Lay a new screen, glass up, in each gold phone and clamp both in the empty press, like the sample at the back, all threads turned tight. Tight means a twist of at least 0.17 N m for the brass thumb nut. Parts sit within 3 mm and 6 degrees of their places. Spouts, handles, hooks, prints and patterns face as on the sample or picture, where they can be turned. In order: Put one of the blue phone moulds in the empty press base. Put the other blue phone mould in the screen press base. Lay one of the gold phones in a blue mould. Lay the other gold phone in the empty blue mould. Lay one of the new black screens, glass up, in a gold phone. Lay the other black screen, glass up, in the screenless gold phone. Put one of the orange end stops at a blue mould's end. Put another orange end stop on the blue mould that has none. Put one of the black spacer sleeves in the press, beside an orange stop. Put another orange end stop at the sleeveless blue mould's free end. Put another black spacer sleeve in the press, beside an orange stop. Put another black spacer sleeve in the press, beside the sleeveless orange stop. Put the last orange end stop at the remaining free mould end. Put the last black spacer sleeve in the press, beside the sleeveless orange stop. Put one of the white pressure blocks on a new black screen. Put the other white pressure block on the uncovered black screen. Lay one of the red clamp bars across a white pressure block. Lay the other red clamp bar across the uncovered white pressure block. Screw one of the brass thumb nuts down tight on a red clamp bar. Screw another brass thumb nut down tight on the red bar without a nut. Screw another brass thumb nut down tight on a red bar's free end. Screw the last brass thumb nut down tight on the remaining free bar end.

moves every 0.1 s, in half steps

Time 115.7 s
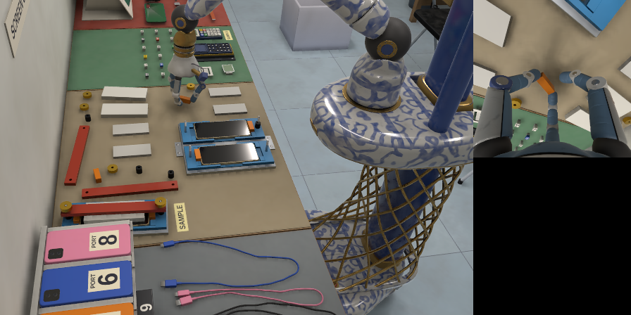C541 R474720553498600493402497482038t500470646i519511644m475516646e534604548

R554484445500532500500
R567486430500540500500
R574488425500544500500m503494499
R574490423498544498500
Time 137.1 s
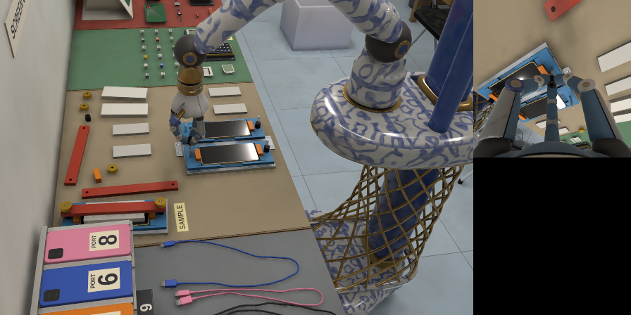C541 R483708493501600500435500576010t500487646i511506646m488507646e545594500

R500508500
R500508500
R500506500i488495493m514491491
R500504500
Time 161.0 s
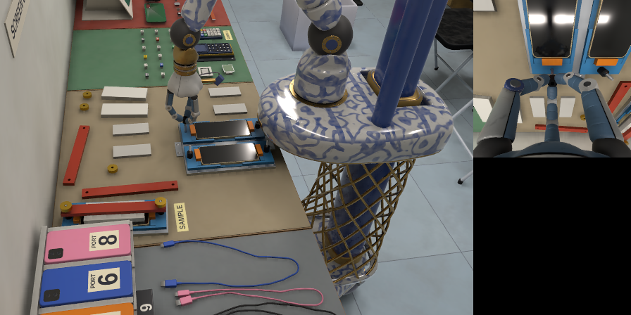C541 R478711519500600500467500406010t500487645i512506646m489506645e518579533

R500512500
R500518500
R500520500
R500520500
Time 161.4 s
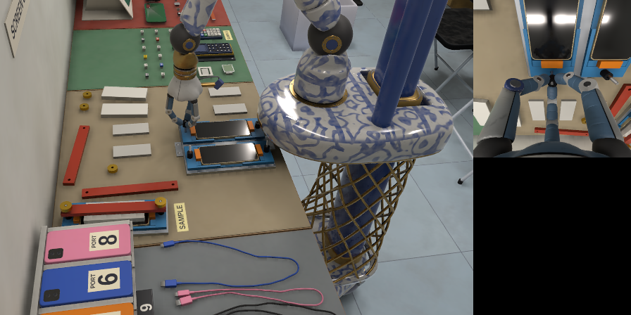C541 R477714519500600500467500406010t500487645i512506646m489506645e516580532

R502518500
R502514500
R500510500
R500508500t500506497i490494494m507497496
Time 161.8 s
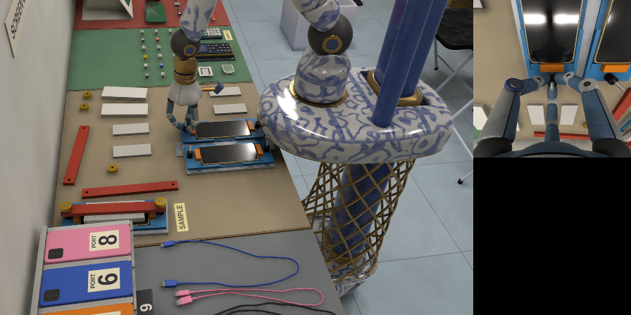C541 R478717519500600500467500406010t500487645i512506646m489506645e513582532

Rt500502499i497498498m503499499
Rt500499500i501500500m499500500
Rt500499500i501501500m499501500
Rt500498500i501501500m498501500
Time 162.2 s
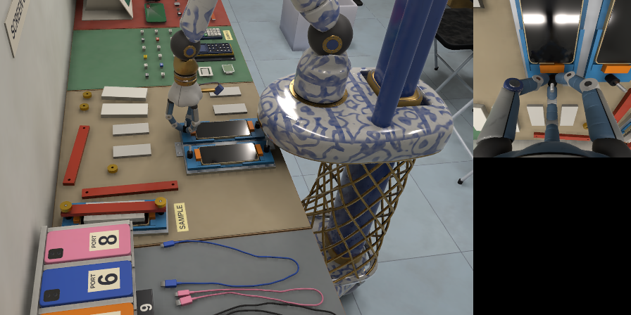C541 R478718519500600500467500406013t500486646i513507646m488507646e513583532

Rt500498500i502501500m498501500
Rt500498500
Rm499501500
Rt500498500i501501500m498501500
Rm498501501
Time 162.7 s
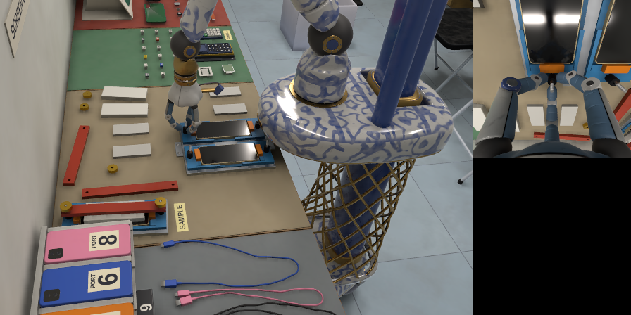C541 R478718519500600500467500406019t500482646i515509646m485509646e513583532

Rt500498501i501501501m498501501
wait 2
R500488500
R496478500t500496500i502501500m498501500
R479476494500498498500t500492500i507504500m493504500
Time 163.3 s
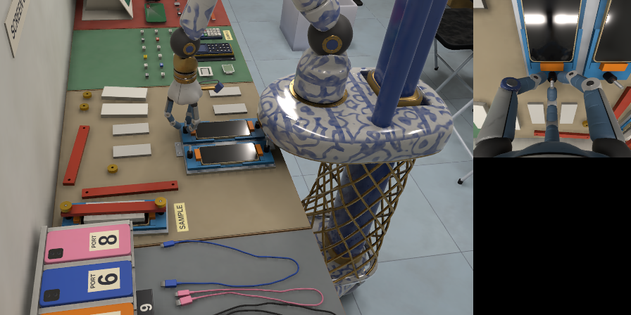C541 R477715519500600500467500406022t500481647i516509647m484509647e515581532

R457478486t500487500i512507500m488507500
R432486477500496496500t500484500i515509500m485509500
R412496471503492494500t500482500i516510500m483510500
R403504468503492492500t500482500i517510500m483510500
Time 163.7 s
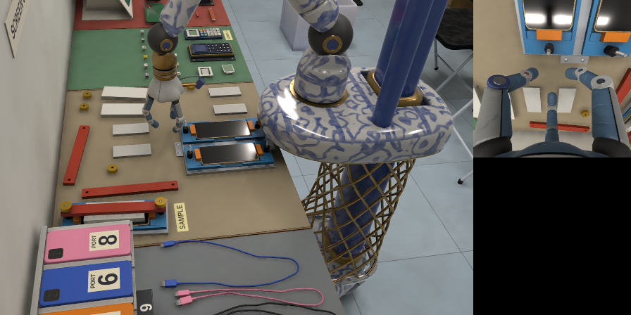C541 R463712514504600501471502404055t500463647i531518647m469518647e509586531

R401506468501492494500t500482500i517510500m483510500
R403506468501492494500t500482500i517510500m483510500
R403508468502492496500t500482500i516509500m484509500
R401510466500492498500
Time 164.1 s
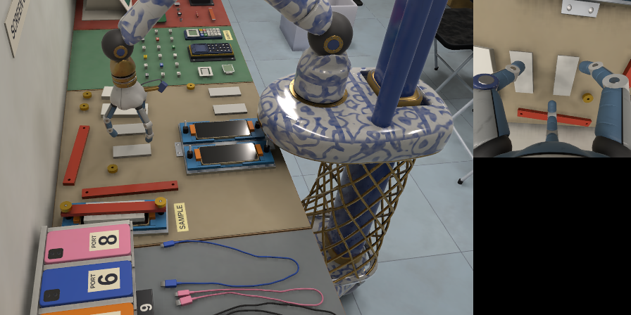C541 R442714507510599503477505403101t500441647i550529647m449529647e497601528

R401510468500494498500i506503499
R406510470
R416514473
R444518482
